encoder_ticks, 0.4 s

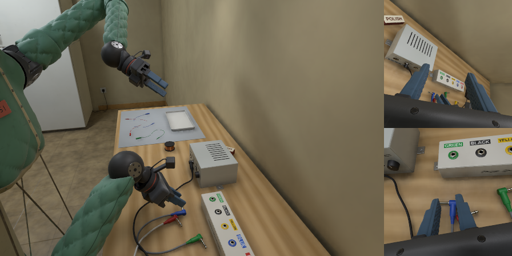R joints 17 36 -28 135 -154 87 30, 646 -171 64, 63 21 -74, 31 -95 0, 26. L joints -47 135 53 145 -144 55 149, 616 81 334, 78 -35 -52, 8 -76 64, 60. Torso joints 689. Camera 618 -721 570, 11 89 -44, 99 -12 0
2243,2461,1734,3584,293,3039,2389,26,1515,3578,2650,3694,412,2669,3741,60,689

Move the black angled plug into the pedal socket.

2210,2464,1724,3563,267,2992,2383,26,1515,3578,2650,3694,412,2668,3741,60,689
